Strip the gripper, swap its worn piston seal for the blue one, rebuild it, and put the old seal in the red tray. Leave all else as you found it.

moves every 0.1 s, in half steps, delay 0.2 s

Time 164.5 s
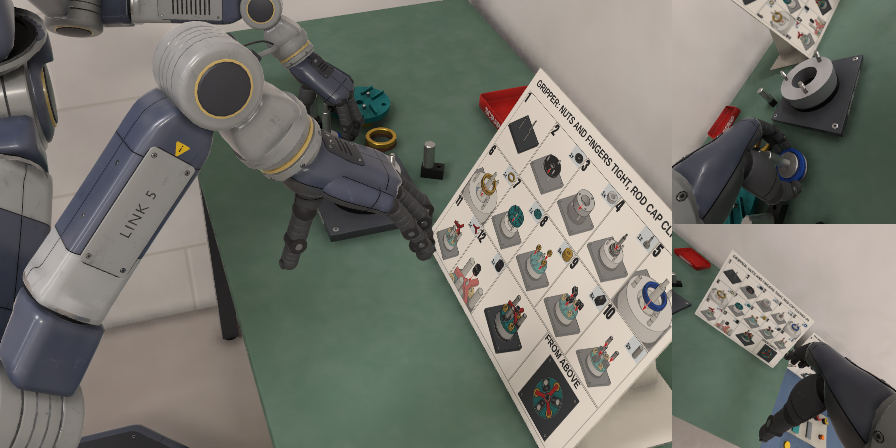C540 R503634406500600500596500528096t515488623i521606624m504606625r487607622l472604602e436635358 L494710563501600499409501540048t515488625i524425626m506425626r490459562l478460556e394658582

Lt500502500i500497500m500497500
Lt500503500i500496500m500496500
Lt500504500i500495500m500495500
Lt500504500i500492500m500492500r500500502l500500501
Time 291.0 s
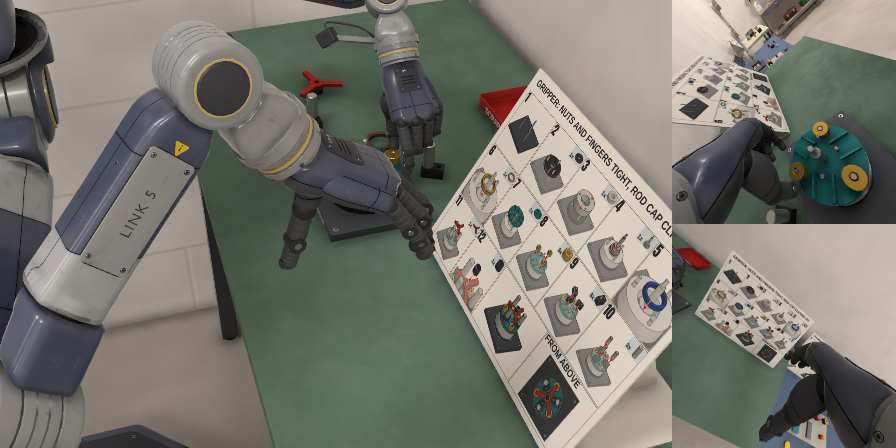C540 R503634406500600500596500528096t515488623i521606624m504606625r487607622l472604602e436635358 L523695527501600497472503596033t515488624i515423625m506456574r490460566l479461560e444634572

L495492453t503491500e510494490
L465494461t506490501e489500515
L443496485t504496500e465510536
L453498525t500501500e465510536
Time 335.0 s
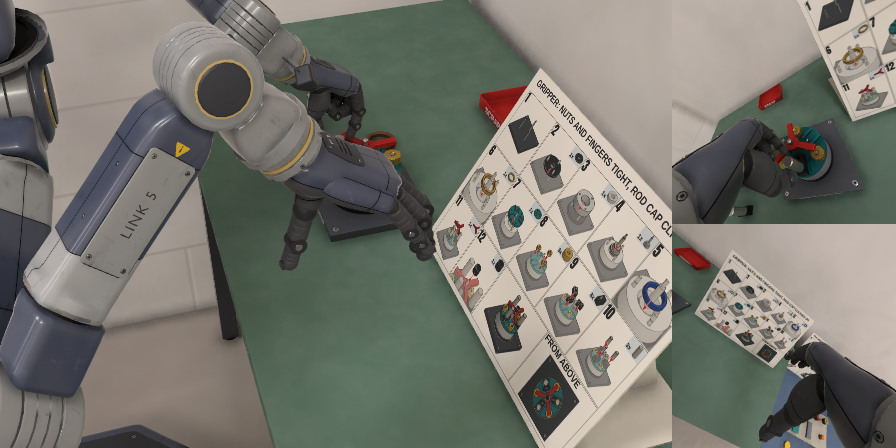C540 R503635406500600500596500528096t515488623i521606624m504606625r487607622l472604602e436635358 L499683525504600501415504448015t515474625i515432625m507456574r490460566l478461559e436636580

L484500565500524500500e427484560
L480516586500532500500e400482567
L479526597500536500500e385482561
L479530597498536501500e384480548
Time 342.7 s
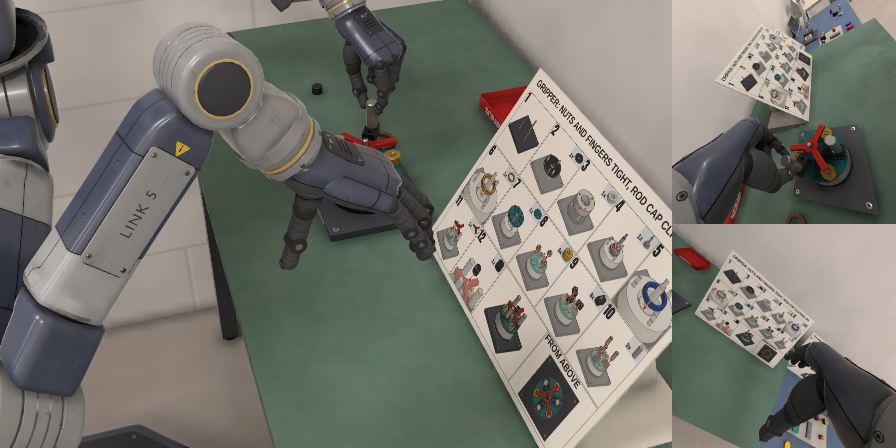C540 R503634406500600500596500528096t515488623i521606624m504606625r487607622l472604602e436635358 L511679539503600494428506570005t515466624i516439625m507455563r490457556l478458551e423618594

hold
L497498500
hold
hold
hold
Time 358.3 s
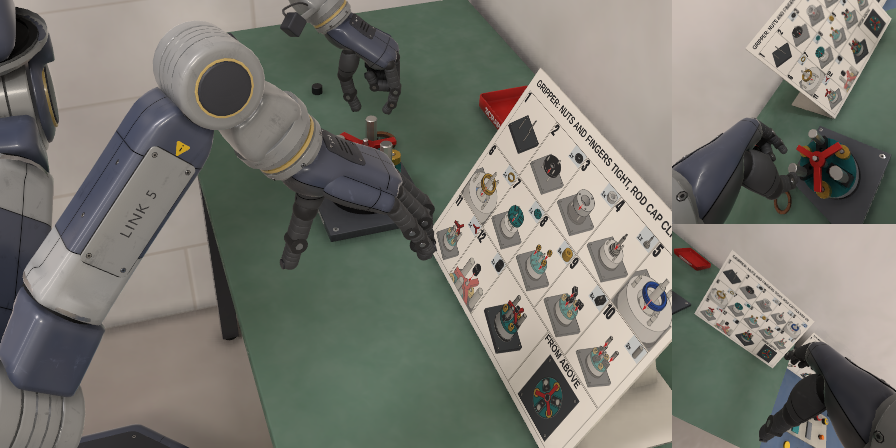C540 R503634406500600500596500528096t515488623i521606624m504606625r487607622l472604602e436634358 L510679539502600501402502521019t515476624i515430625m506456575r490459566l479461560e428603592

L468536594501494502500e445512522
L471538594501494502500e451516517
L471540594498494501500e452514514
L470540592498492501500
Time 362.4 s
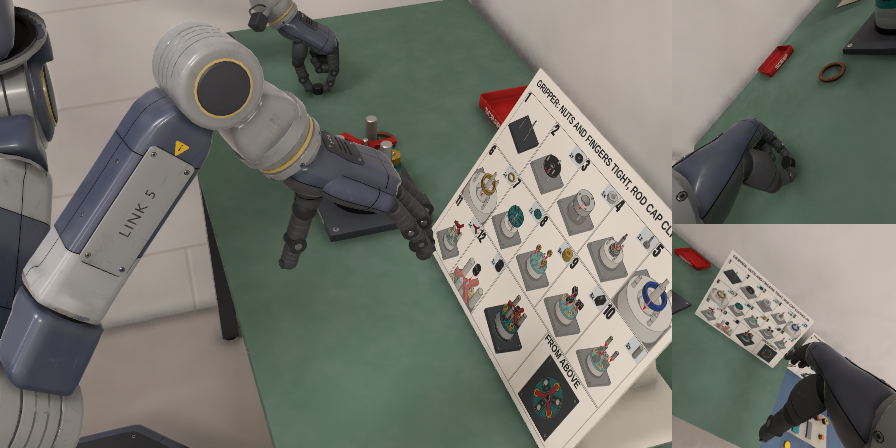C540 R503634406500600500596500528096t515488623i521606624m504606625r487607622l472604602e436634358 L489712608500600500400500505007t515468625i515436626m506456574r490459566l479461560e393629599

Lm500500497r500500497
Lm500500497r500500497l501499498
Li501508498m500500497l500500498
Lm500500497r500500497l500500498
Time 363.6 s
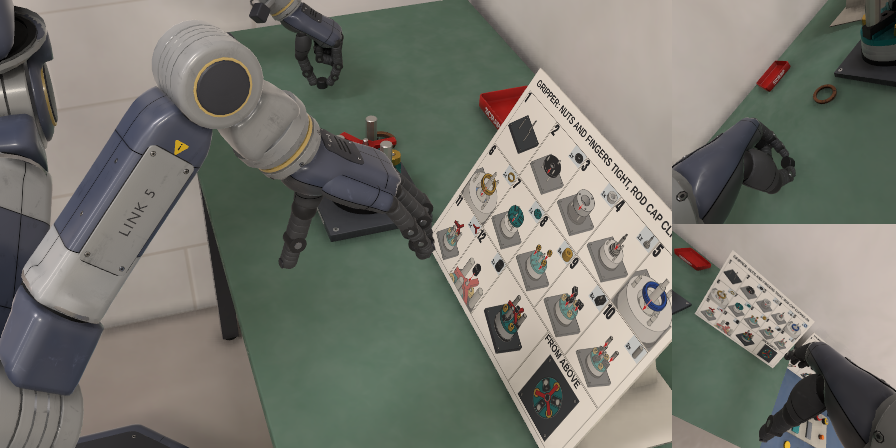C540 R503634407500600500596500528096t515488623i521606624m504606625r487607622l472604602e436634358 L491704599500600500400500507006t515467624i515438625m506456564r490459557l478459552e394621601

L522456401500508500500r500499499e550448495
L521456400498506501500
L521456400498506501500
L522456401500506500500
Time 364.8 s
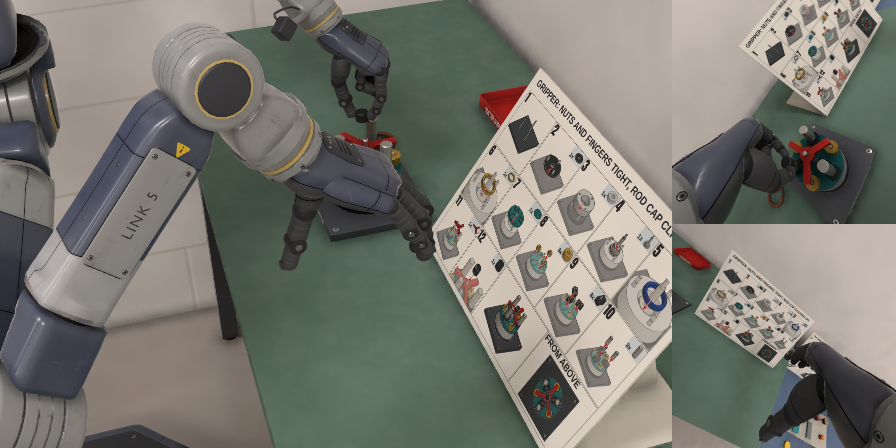C540 R503635406500600500596500528096t515488623i521606624m504606625r487607622l472604602e437635358 L508680532500600500403500523006t515467624i515438625m506455563r490457556l478458551e428601592

hold
hold
L497498500
hold
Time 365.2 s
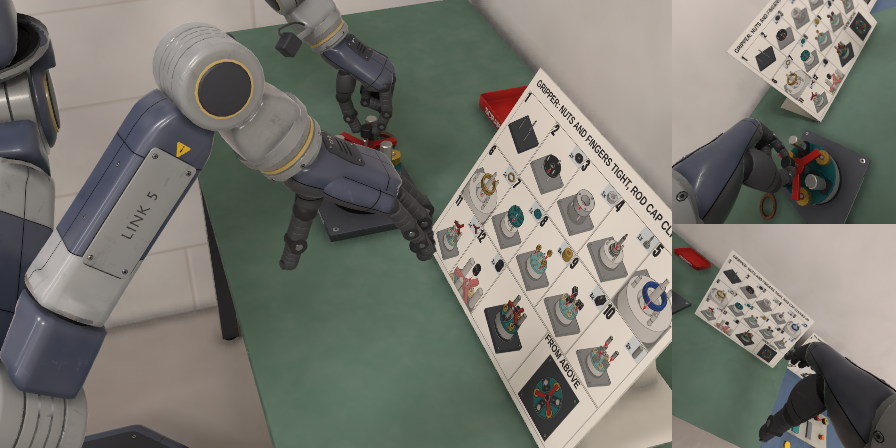C540 R503634406500600500596500528096t515488623i521606624m504606625r487607622l472604602e437635358 L509682528500600500403500523006t515467624i515438625m506455563r490457556l478458551e433604589

hold
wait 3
L497500503
hold
L497500503
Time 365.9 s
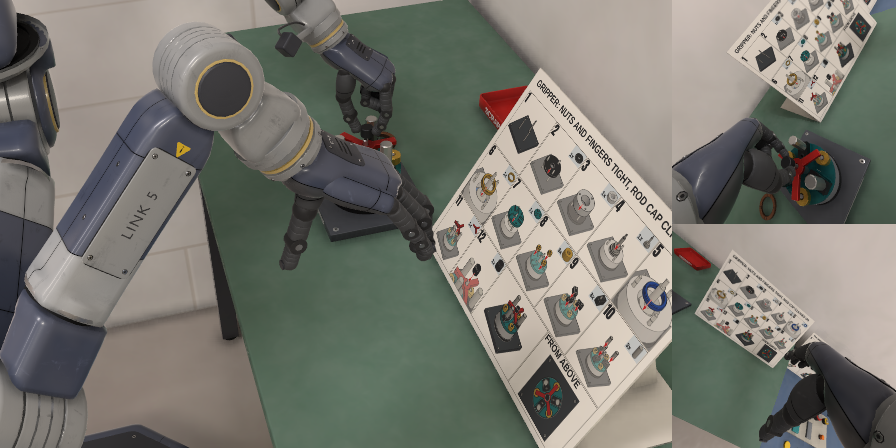C540 R503635406500600500596500528096t515488623i521606624m504606625r487607622l472604602e437635358 L509682528500600500403500523006t515467624i515438625m506455563r490457556l478458551e433604589

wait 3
L497500500
L494502499
L494504499
L497508500
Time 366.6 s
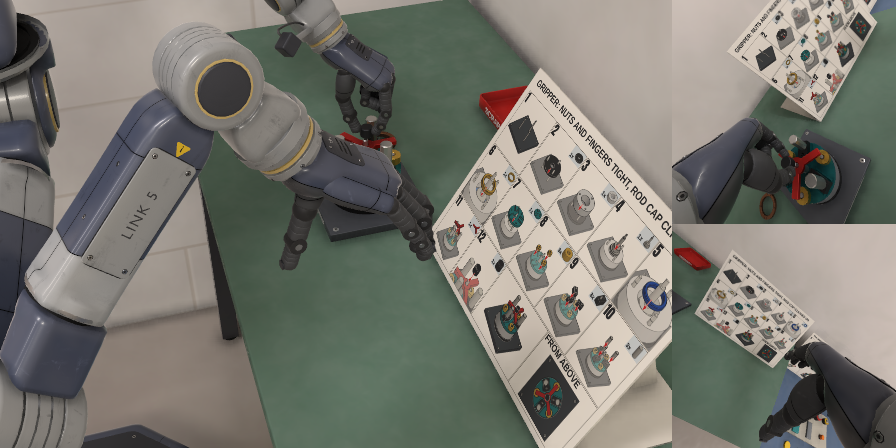C540 R503635406500600500596500528096t515488623i521606624m504606625r487607622l472604602e437635358 L509682528500600500403500523006t515467624i515438625m506455563r490457556l478458551e433605589

L498510501
L498510501
L497510500
L497506500
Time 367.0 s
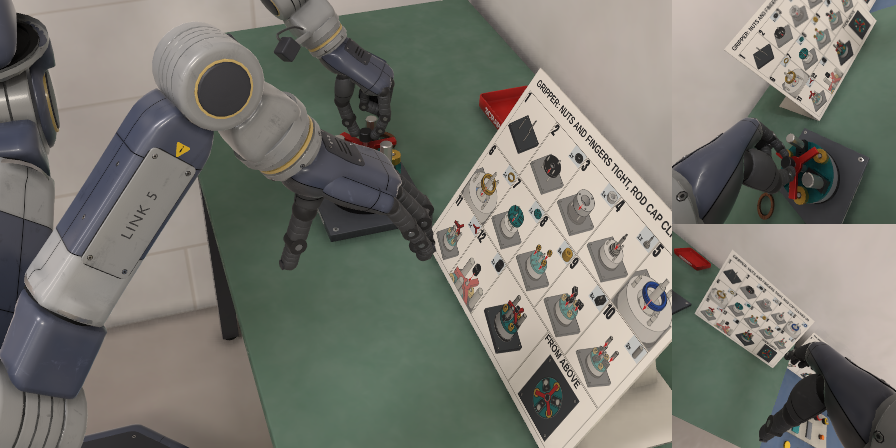C540 R503635406500600500596500528096t515488623i521606624m504606625r487607622l472604602e437635358 L509684528500600500403500523006t515467624i515438625m506455563r490457556l478458551e433606589

hold
hold
Lt501494498i501506498
Lt500499500i500501500
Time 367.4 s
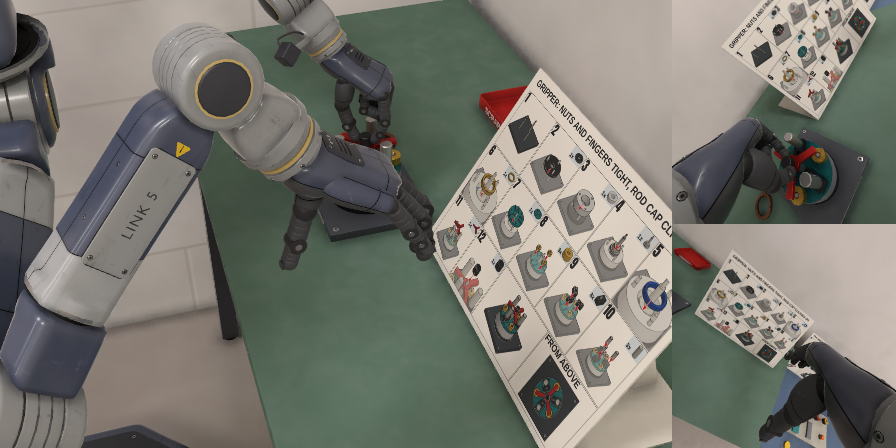C540 R503635406500600500596500528096t515488623i521606624m504606625r487607622l472604602e437635358 L509685528500600500403500523006t515467624i515438625m506455563r490457556l478458551e433607589

Lt500501500i500499500
Lt500502500i500497500
Lt500503500i500497500
Li500497500
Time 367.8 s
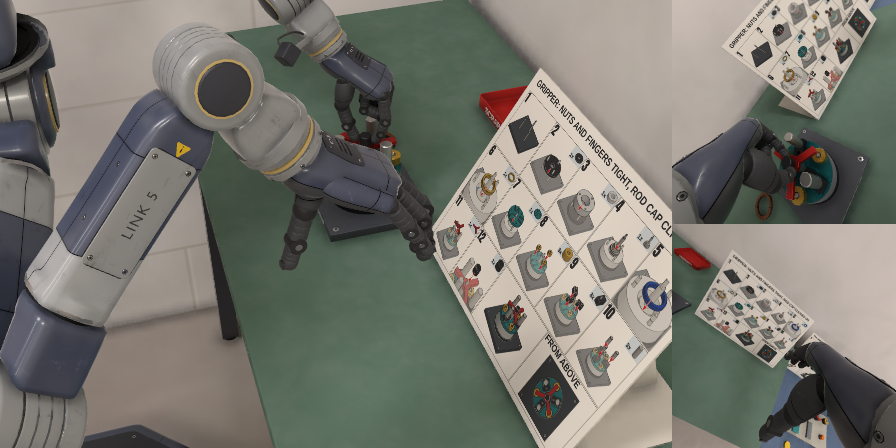C540 R503635406500600500596500528096t515488623i521606624m504606625r487607622l472604602e437635358 L509685528500600500403500523008t515469624i515436625m506455563r490457556l478458551e433607589

Lt500503500i500499500m500500502r500501502l500501501
Lm500501505r500503503
L498494501t500502500m500502507r500502506l500501504
L498482504m500501506r500501504l501501503
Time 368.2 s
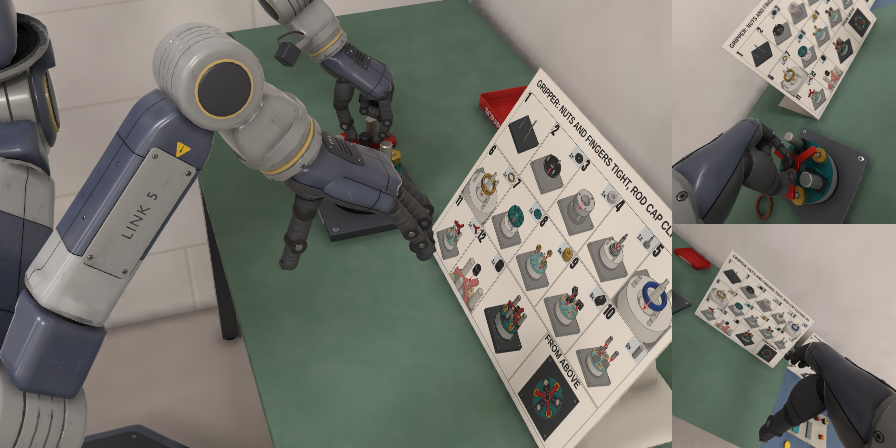C540 R503635406500600500596500528096t515488623i521606624m504606625r487607622l472604602e437635358 L509685528500600500403500523012t515471624i515433625m506455563r490458556l478458551e433607589

L498476504m500499504r500500503l501501506
L497484503m500499503r500500502
Lr500500502l500501504
Lm500500502r500500502l500500502
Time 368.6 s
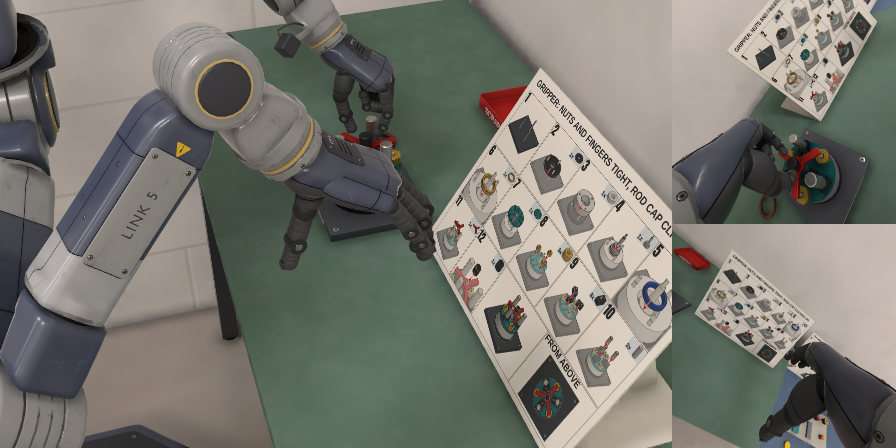C540 R503635406500600500596500528096t515488623i521606624m504606625r487607622l472604602e437635358 L509682528500600500403500523013t515473624i515433625m507456571r490460562l479460556e432605589

Lt500495500i500504500m500501502r500500503l500500502
Lr500500503
Lt500495500i500504500
Lt500495500i500505500
Lt500496500i500505500
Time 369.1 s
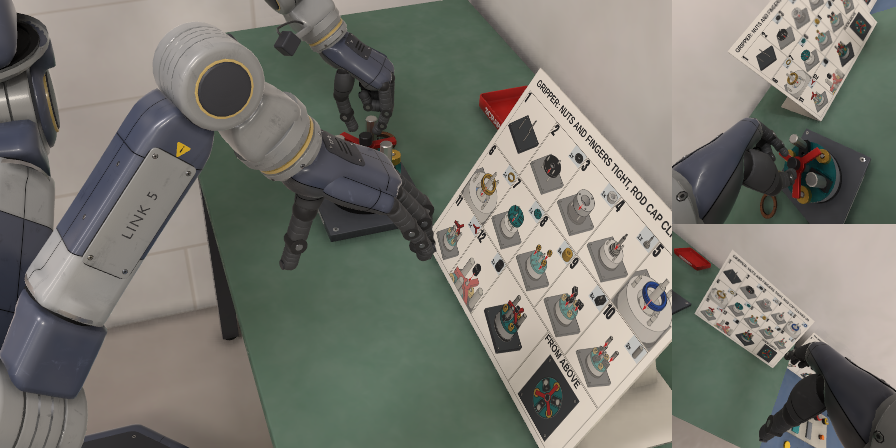C540 R503635406500600500596500528096t515488623i521606624m504606625r487607622l472604602e437635358 L509682528500600500403500523009t515470624i515436625m507456574r490460565l478461560e432605589

Lt500496500i500505500
Lt500498499i500503499
Lt501493498i501507498m500500498r500500498l501500498
Lt500499500i500501500m499500500r499500500l501500500
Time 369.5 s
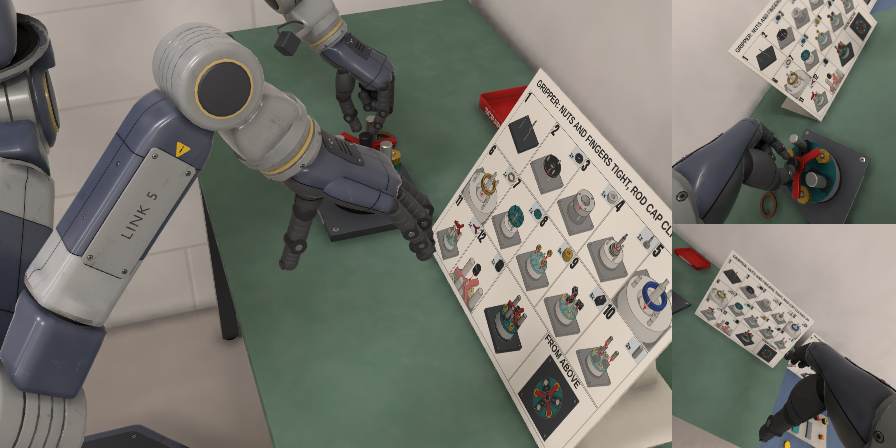C540 R503635406500600500596500528096t515488623i521606624m504606625r487607622l472604602e437635358 L509682528500600500403500523001t515465624i516441626m507457574r490460566l478461560e432605589

Lt500496499i500504499m500500499r500500499l500500499
Lt500494498i501506498m500500497r500500497l500500497
Lt500501501i500499501m500500501r500500501l500500501
L498500501t500501500i500499500r500500501l500500501
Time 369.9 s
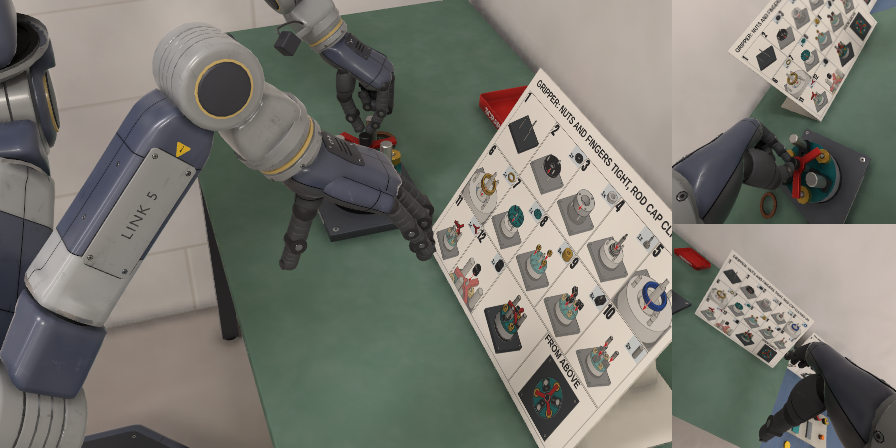C540 R503635406500600500596500528096t515488623i521606624m504606625r487607622l472604602e437635358 L509682528500600500403500523000t515461624i516445625m506457573r490460565l479461559e432605589

L498506501t500499500i500501500m500500501r500499500l501500500
L497510500t500502501i500498501m500500501r500500501l500500501
L497512500r500500501
L496516501e505508496
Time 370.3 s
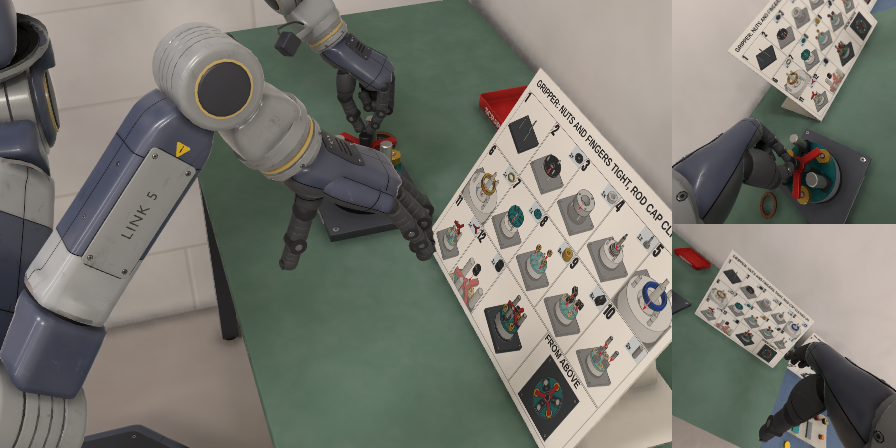C540 R503635406500600500596500528096t515488623i521606624m504606625r487607622l472604602e437635358 L509682528500600500403500523000t515461623i517446624m506457574r490460565l479461559e432605589

L496520501i499496501e503506500
L496522501i499494501
Lt500502500
L494522502i499492502
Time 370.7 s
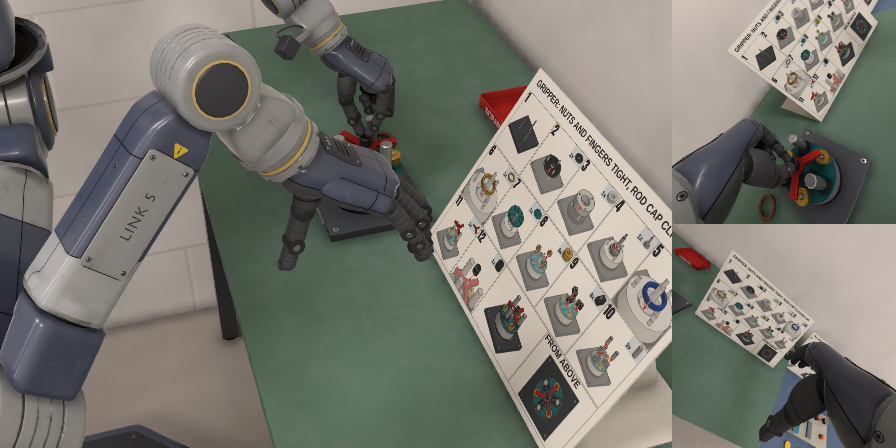C540 R503635406500600500596500528096t515488623i521606624m504606625r487607622l472604602e437635358 L509683528501600500403501523000t515462624i517448625m506457574r490460566l478461560e433606589

Li499492502
hold
L494516502i499491502
L494502502t500507501i498487503
L496490501t500515501i498482502
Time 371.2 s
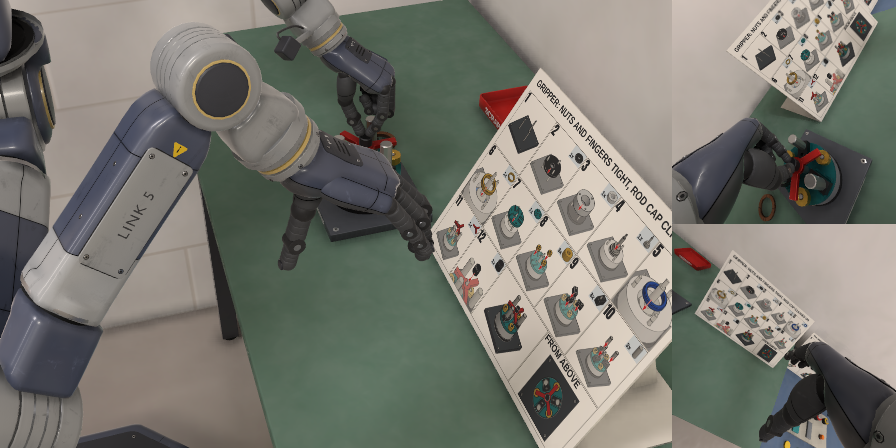C540 R503635406500600500596500528096t515488623i521606624m504606625r487607622l472604602e437635358 L509683528501600500403501523000t515462624i517447624m506457574r490460566l478461560e433606589

L496478501t500518500i499481501
L496474501
L496482501
L497490500
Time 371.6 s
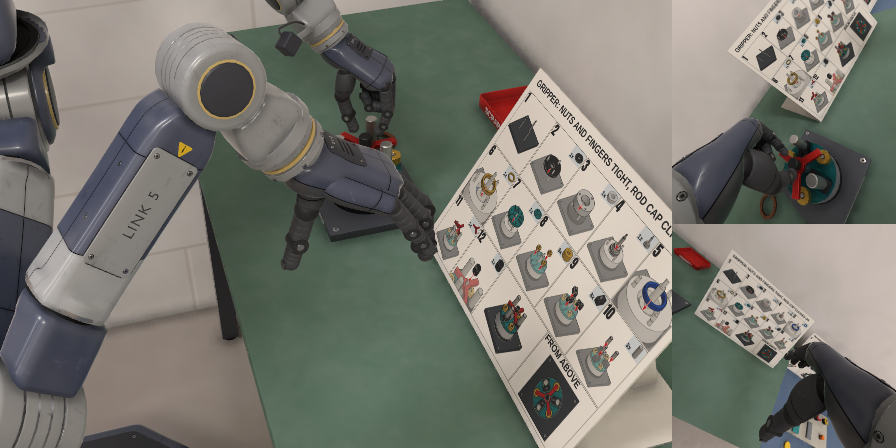C540 R504635406500600500596500528096t515488623i521606624m504606625r487607622l472604602e437635358 L509681528500600500403500523015t515474625i515431626m506457574r490460566l478461560e432604589

hold
hold
hold
hold
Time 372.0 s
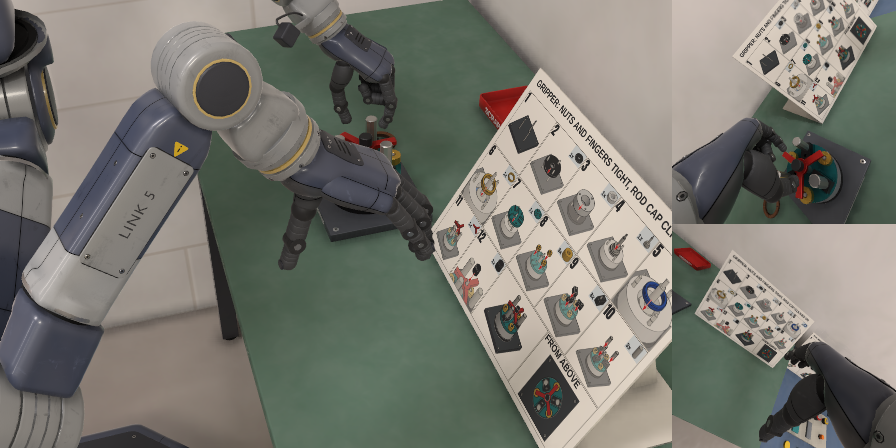C540 R503634406500600500596500528096t515488623i521606624m504606625r487607622l472604602e436635358 L509679528500600500403500523025t515481624i516426625m506457574r490460566l478461560e432603589

L496498501
hold
Li500499500
Lt500505501i500492501m500500508
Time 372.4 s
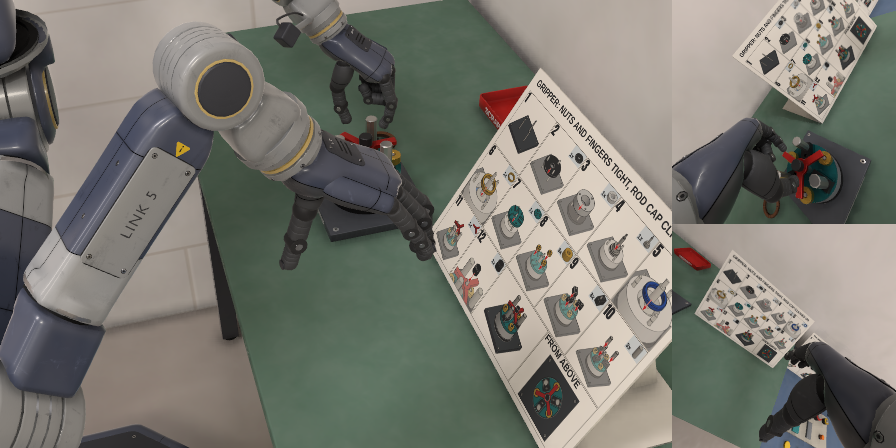C540 R503634406500600500596500528096t515488623i521606624m504606625r487607622l472604602e436635358 L509679528500600500403500523025t515481624i516426625m506457574r490460566l478461560e432603590

Lt500516502i503482502m499493528
Lt500526500i506474500m499467546
Lt500526498i505478498m499442541
Li502486497m501446523
Li503494498m501468504
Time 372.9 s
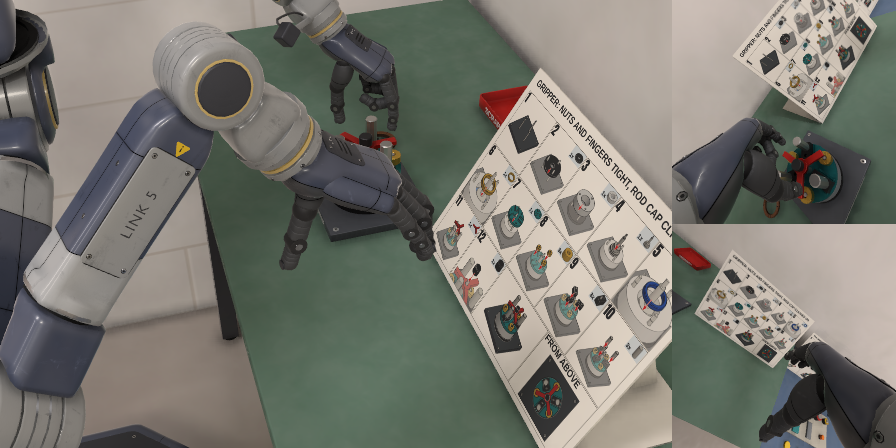C540 R503635406500600500596500528096t515488623i521606624m504606625r487607622l472604602e436635358 L509679528500600500403500523051t515495626i518408627m505450602r490460566l478461560e432603590

Lm501486500
hold
hold
L498492501e502488496
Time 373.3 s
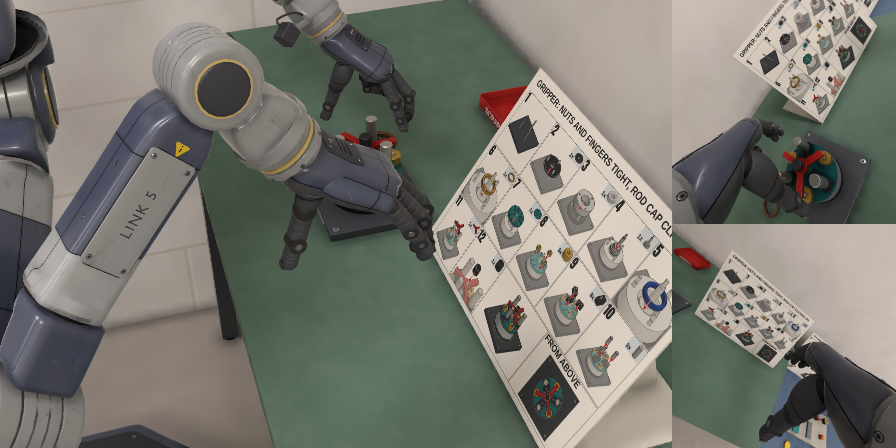C540 R503634406500600500596500528096t515488623i521606624m504606625r487607622l472604602e436635358 L509679528500600500403500523096t515512623i523395624m506397625r490460566l478461560e432603590

L499488506t500492502i500508502m500505500
L503502526499496498500t500484502i500517502m500512500
L508524553499490498500t500485501
L512550571500488500500t500489500i500511500m500512500
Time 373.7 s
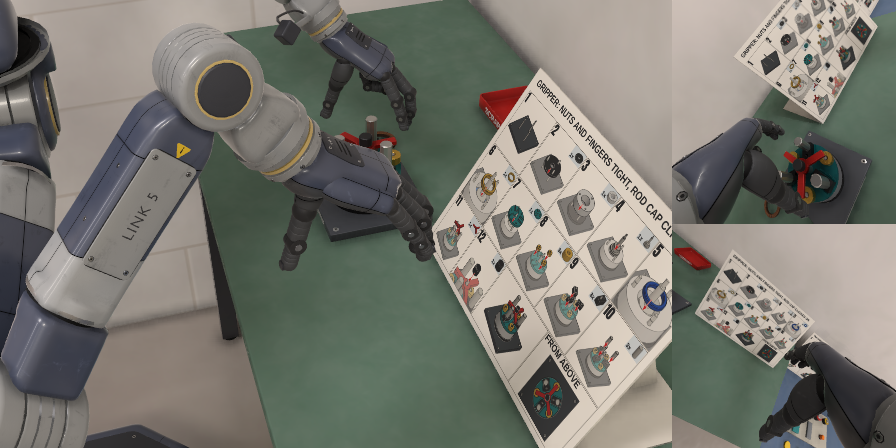C540 R503635406500600500596500528096t515488623i521606624m504606625r487607622l472604602e437635357 L509678529500600500403500523096t515512623i523395624m506393625r490460566l478461560e432601589

L514564577499488498500t500493499i500502499m500512500e486538511
L514570577500486497500i500503500m500505500e486538509
L514568577500486497500m500505500
L514568577502486499500t500496500m500501500l501500499
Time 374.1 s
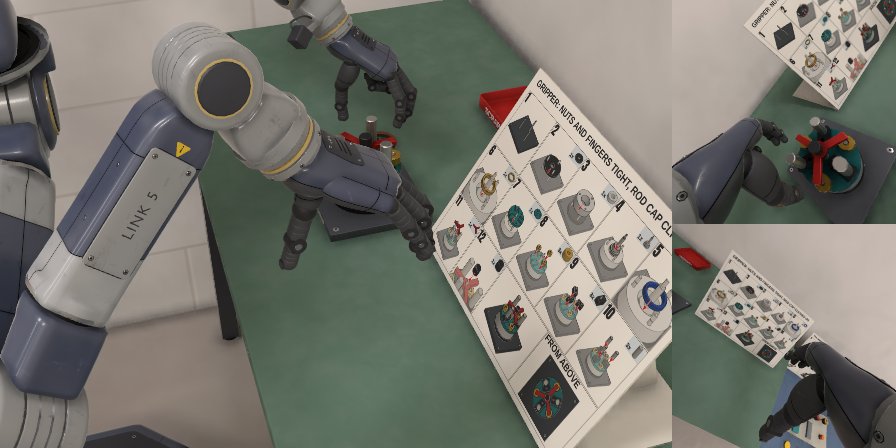C540 R503634406500600500596500528096t515488623i521606624m504606625r487607622l472604602e437635358 L511685540500600500401500516071t515495625i523412626m506407625r490460566l478461560e428607592

L514564574500486497500t500492500i500504500m500504500r500500497l501500498
L510556562499488498500t500498501i501500500m500501500r500500499l501500500e497530497
L507542549500490500500t500502500i501500500r500500501
L504522527i500499500l500500501
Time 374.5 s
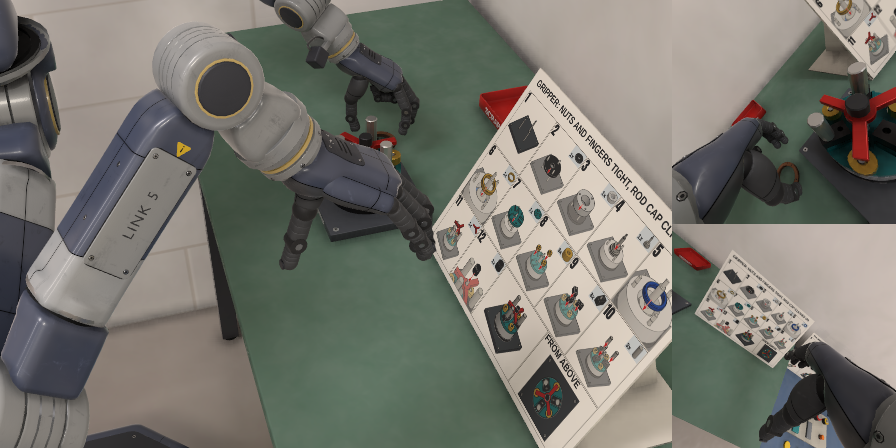C540 R503634406500600500596500528096t515488623i521606624m504606625r487607622l472604602e437635357 L515702559501600500400501505060t515489624i523415626m506414626r490460566l479461559e425617593

L500508510r500500501
hold
Lt500501500
hold
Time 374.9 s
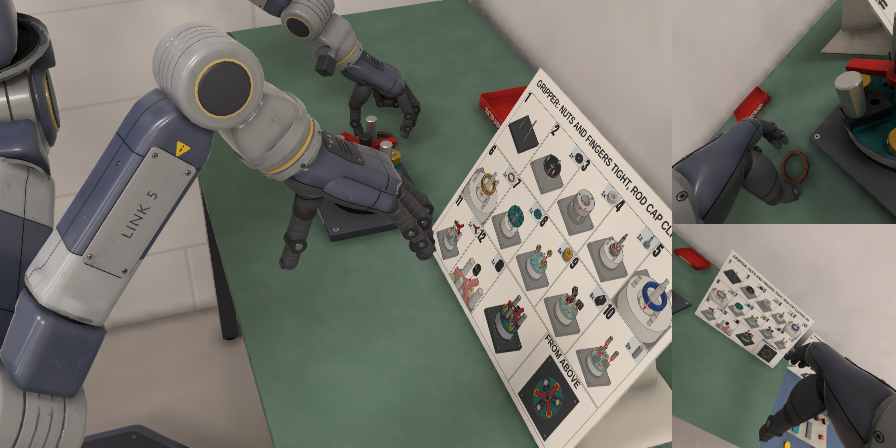C540 R503634406500600500596500528096t515488623i521606624m504606625r487607622l472604602e437635358 L517708566501600500400501500061t515491624i524415626m506415625r490460566l479461560e426620592

hold
hold
hold
L499498498
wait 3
L499510498
L499520498
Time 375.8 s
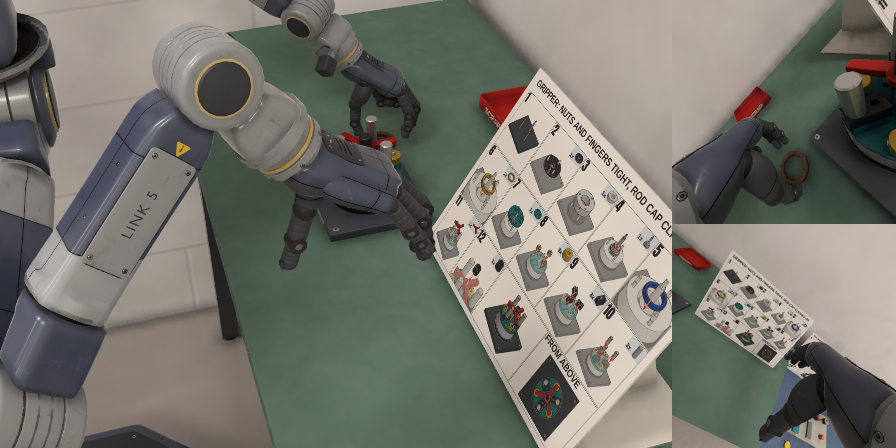C540 R503634406500600500596500528096t515488623i521606624m504606625r487607622l472604602e437635358 L517708566501600500400501500062t515492624i523415626m506414625r490460566l479461560e426620592

L497522500
L497516500
L497508500
hold
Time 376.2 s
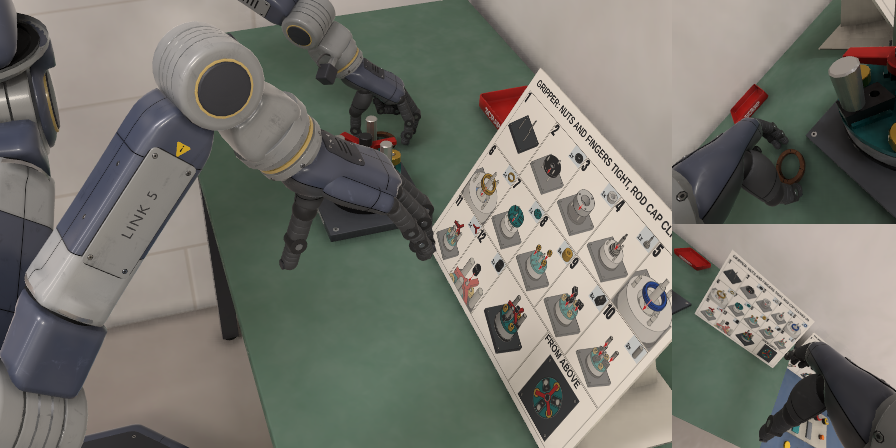C540 R503634406500600500596500528096t515488623i521606624m504606625r487607622l472604602e437635358 L517712566501600500400501500062t515492624i523415626m506414625r490460566l479461560e426622592

hold
Lt501495500i500503500m500504500
L497502500500500497500m500505500
Li500504500m500505500
L498502501t500495500i500504500m500505500
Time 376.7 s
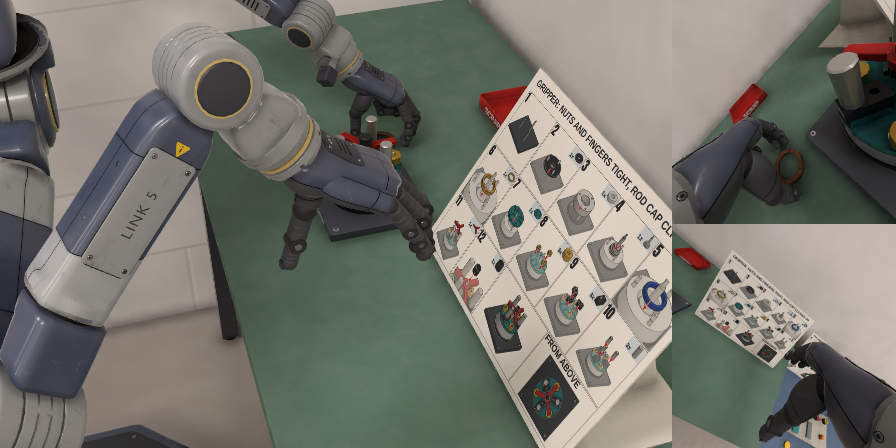C540 R503634406500600500596500528096t515488623i521606624m504606625r487607622l472604602e437635358 L517712566501600500400501500061t515492624i523416626m506416626r490460566l479461560e426623591

Lt500495500i500504500m500505500
Li500505500m500505500
Lt500495500i500505500m500505500
Lt500494500i500506500m500505500
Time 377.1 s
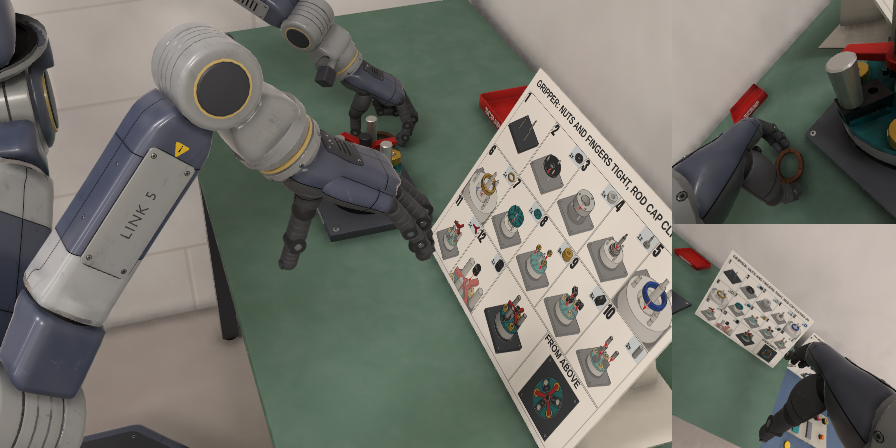C540 R503634406500600500596500528096t515488623i521606624m504606625r487607622l472604602e437635358 L517712566502600500400502500054t515490624i523421626m506422626r490460566l479461560e426623592

Li500506500m500505500
Lt500499500i500506499m500500499
Lt500498500i500502499m500501499
Lt500495500i500502499m500502499r500500498l500500499
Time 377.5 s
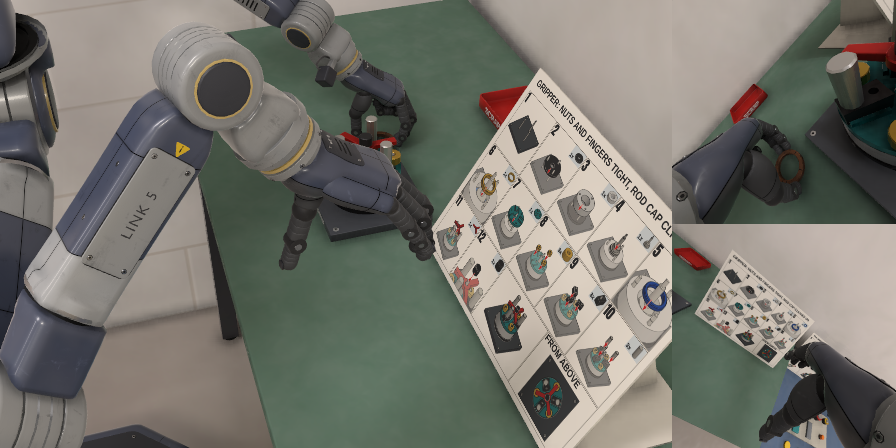C540 R503634406500600500596500528096t515488623i521606624m504606625r487607622l472604602e437635358 L517712566502600500400502500048t515490624i523427626m506426626r490460566l479461560e426623591

Li500501500m500503500r500500497l500500498
Ll500500497
Lr500499498
hold
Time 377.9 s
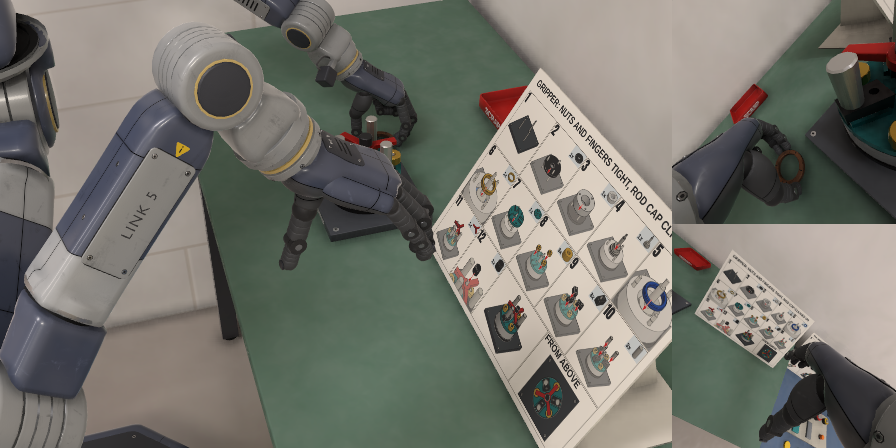C540 R503634406500600500596500528096t515488623i521606624m504606625r487607622l472604602e437635358 L517712566502600500400502500048t515490624i524428625m506427625r490460564l479461558e426623591

hold
L497492500
L494484505500500500500
L487474529500502500500
L476472553500506500500e474464519
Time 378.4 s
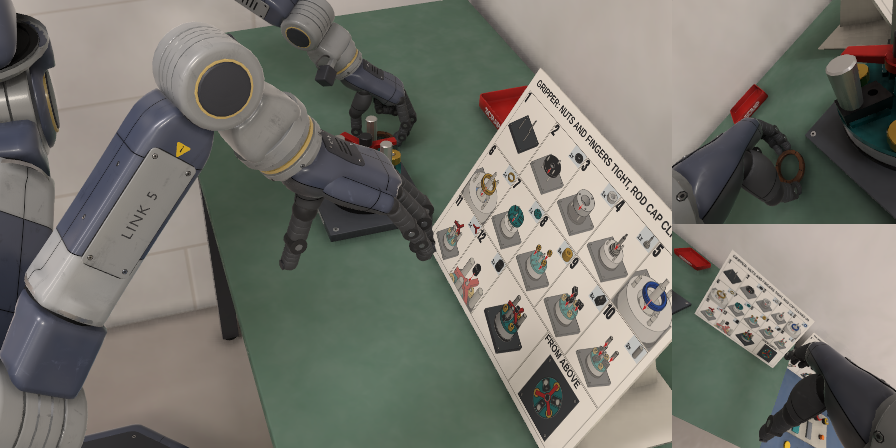C540 R503635406500600500596500528096t515488623i521606624m504606625r487607622l472604602e437635358 L517711565502600500400502500048t515489624i524427626m506427626r490459563l479461557e426623592

L464476573499510498500e458474524
L459484586500512500500
L460490590500512500500
L459490588500512500500
